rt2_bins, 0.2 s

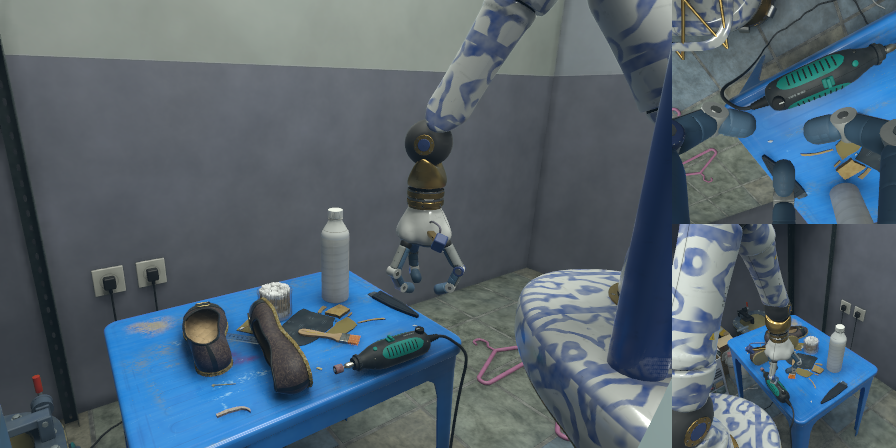R 262 292 138, 0 0 -100, 49 87 -1, 38, tips 0 -32 135, 22 12 132, -22 12 132. Camera -418 483 464, 96 -6 -29, -6 -100 0

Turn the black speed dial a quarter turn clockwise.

0 126 128 114 129 127 122 188 128 129 127 128 128 128 128 128 128
